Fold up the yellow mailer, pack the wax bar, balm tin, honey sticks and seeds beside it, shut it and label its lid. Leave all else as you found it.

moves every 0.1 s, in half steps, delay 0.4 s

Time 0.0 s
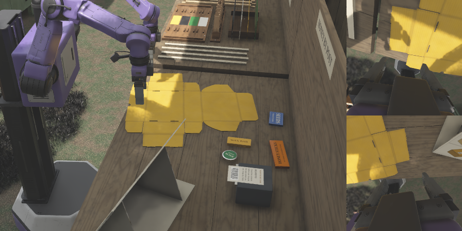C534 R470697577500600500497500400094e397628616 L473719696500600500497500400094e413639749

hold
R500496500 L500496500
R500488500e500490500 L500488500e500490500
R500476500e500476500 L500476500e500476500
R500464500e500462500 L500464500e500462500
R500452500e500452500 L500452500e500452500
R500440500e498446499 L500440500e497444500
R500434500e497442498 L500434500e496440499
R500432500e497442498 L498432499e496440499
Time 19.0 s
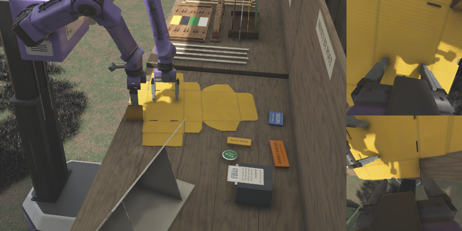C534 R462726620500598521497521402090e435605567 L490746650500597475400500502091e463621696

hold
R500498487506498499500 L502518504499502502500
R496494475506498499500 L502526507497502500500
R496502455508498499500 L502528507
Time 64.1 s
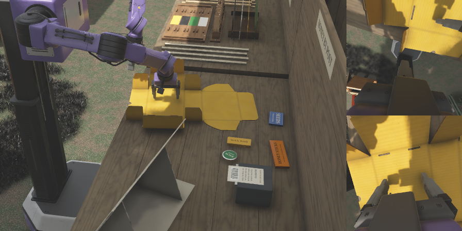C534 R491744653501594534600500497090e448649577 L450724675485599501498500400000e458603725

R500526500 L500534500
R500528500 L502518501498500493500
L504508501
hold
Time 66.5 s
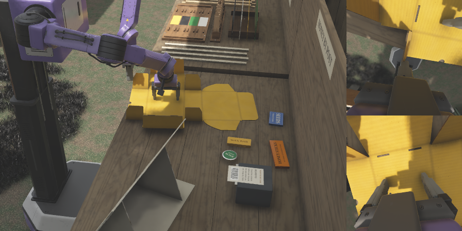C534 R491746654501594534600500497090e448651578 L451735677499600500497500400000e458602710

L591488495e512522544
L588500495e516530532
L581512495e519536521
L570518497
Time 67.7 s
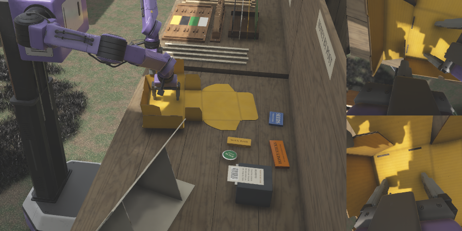C534 R491746654501594534600500497090e448651578 L476724675498600500497500400000e459606726

L641500497499500494500e526548485
L641504497499500494500e528554476
L643510499e530564470
L643514499e531574461
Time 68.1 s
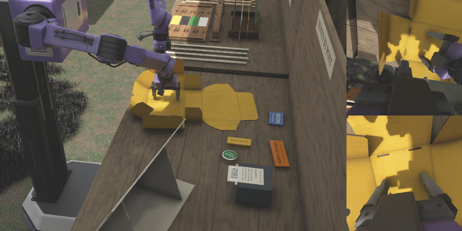C534 R491746654501594534600500497090e448651578 L489717675497600500497500400000e460609729

L643518499e530584450
L638524498e528594436
L626546498e522612427
L606570499
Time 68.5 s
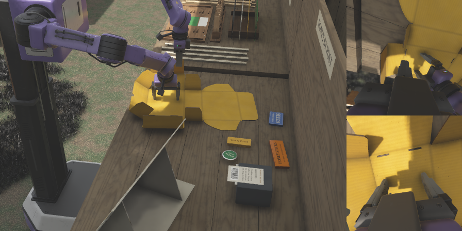C534 R491746654501594534600500497090e448651578 L511717674499600500497500400000e465618725

L568588498
L536592499
L514582498
L503566500
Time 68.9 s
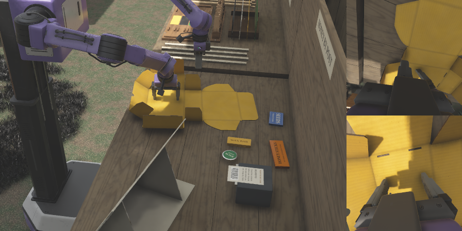C534 R491746654501594534600500497090e448651578 L531721674499600500497500400000e469635714

L493544500
L483522500
L480502500501500496500
L482488501502500491500
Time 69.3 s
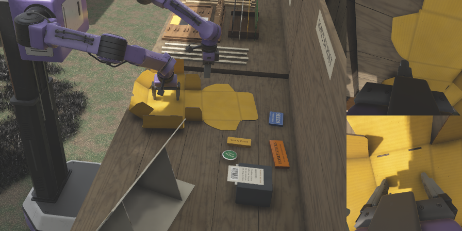C534 R491746654501594534600500497090e448651578 L537734674499600500497500400000e468648707

L480474500501500486500
L476466502499500482500e498412546
L463462500498500476500e491398546
L453460500497500473500e484394538
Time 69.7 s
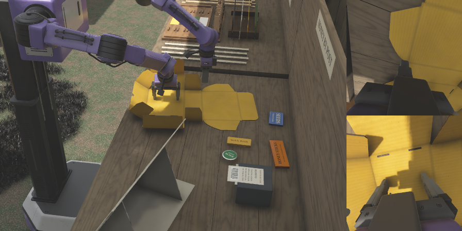C534 R491746654501594534600500497090e448651578 L534737674501600500497500400000e469643711

L438462499499500474500
L431468499499500477500
L424476498499500482500
L421486499500500487500
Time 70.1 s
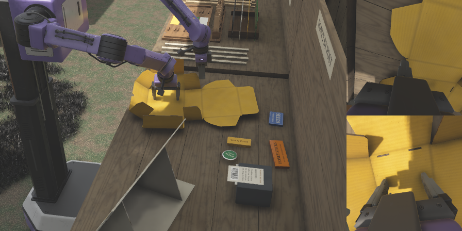C534 R491746654501594534600500497090e448651578 L530731674513599500497500400000e468628718

L420498501e470434470
L423510500e475452469
L430520500e485472474
L440528498500500507500e491486478
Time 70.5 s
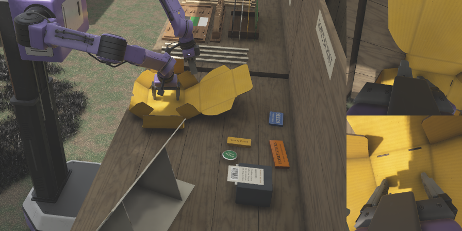C534 R491746654501594534600500497090e448651578 L520725674527596499497500400000e463612716

L455532497500500510500e501504488
L470536497500500513500
hold
L496522499
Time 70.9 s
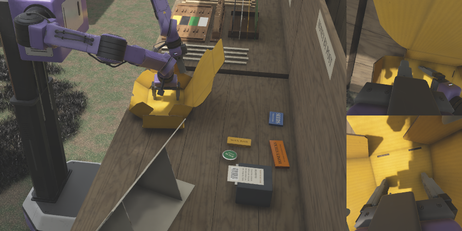C534 R491746654501594534600500497090e448651578 L507725674529596499497500400000e460605712

hold
hold
hold
R500488487496498499500
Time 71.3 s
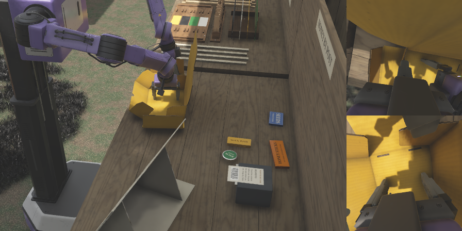C534 R491746654501594534600500497090e448651578 L502729673525597499497500400000e460607712

R498448476490498500500
R497410458483498500500e498418469
R495384446480500500500 L507510498
R482388430474500501500
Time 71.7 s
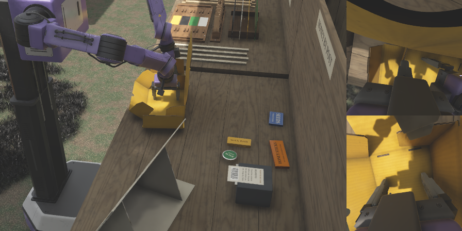C534 R491746654501594534600500497090e448651578 L501729673524597499497500400000e460607712

R475400417469498502500
R468414402466498502500
R461426394466500502500e467414458
R450444389470500503500
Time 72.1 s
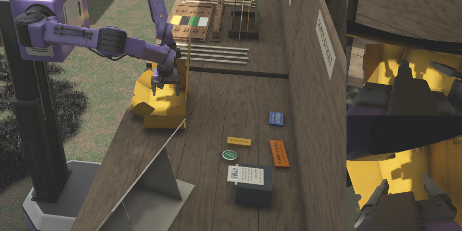C534 R490734647501597526600499498090e448637573 L502729673524597499497500400000e461607711

R439464388476500502500
R428492389483500503500
R425516400e450482426
R437544424
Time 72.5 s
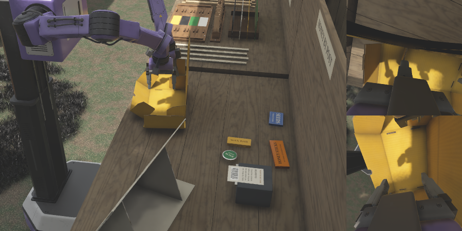C534 R485720633501600509600499499090e443623566 L502729673524597499497500400000e460607711

R457562451
R477564473
R491556488 L504508501
R502540497
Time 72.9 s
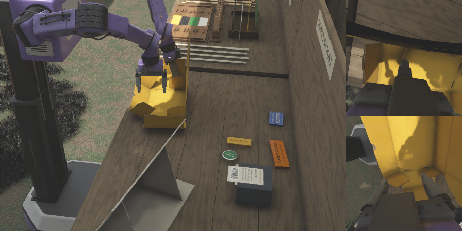C534 R475718616501600500600499499090e436618556 L502729673524597499497500400000e460607712

R511526498
R524510501
R536498502500500500497e506512505
R548490503
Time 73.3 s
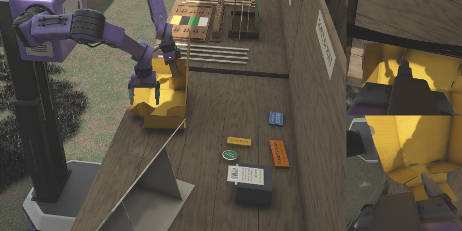C534 R471728611500600500600500499090e436622555 L502729673524597499497500400000e460607712

R555490503
R559494504
R560502502500500497497
R558510503
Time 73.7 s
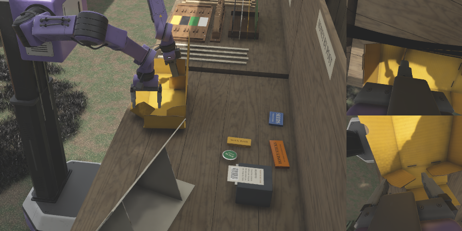C534 R475729611499600500600501499088e438624556 L502729673524597499497500400000e460607712

R553516502
R544522501
R534526501500500497493
R523526502
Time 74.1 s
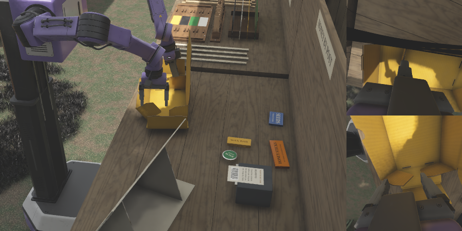C534 R482727612499600500600501499086e440625559 L502729673524597499497500400000e460607711

R514526501500500497494
R507526500
R503524500 L502502501500500503500
R498524499 L492468501500498513500
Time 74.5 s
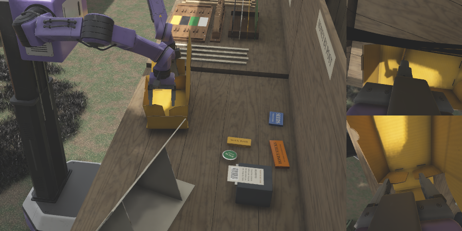C534 R489728612499600499600501499078e442628562 L502729673524597499497500400000e460607712

L476430505502498524514
L462406524501498536500e481476606
Re499514494 L448404546501500543531e475482621
L441424576499500549500
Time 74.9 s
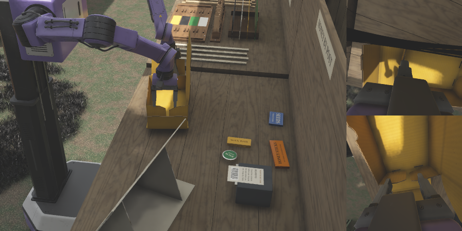C534 R491729612499600499600501499071e442628562 L501729673522598499498500400000e460607713

L440444598500500550523
L440460612501500553500
L440470618502500551519e470518597
L440492615500502550500
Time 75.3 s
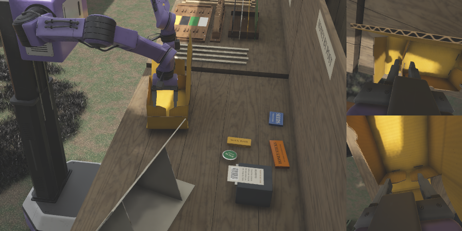C534 R491729612499600499600501499071e442629562 L495716678506600500499500400036e457603730

L446516607501502546500
L457550578502502534500
L473574547502500521500
L485578521e524544498
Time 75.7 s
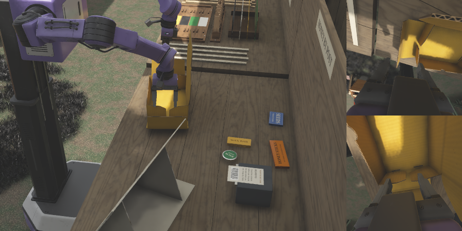C534 R491729612499600499600501499071e442629562 L486709695480598500499500400079e452605746

L494568508e521538495
L499544502e514528498
hold
hold
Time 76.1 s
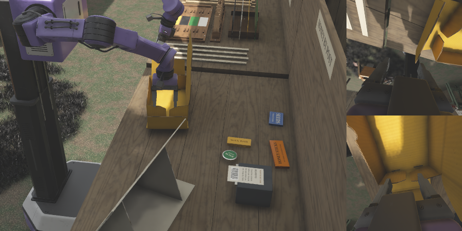C534 R491729612499600499600501499071e442629562 L479717707463593500499500400079e453612750

hold
hold
hold
hold
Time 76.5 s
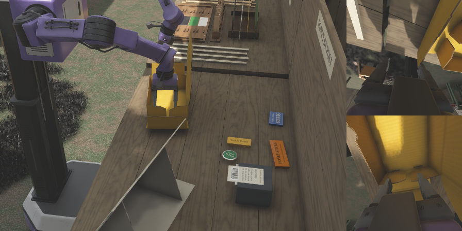C534 R491729612500600499600500499071e442629562 L478723708462592500499500400078e455615750

L501502498
L500502497
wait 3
L502480497
L504460495
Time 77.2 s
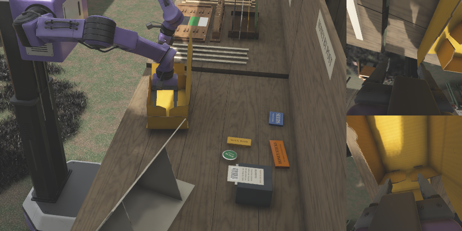C534 R491729612500600499600500499071e442629562 L478723707462593500499500400078e455615750

L505442496
L504440501
L505454514
L505476524
L504510525e495510516
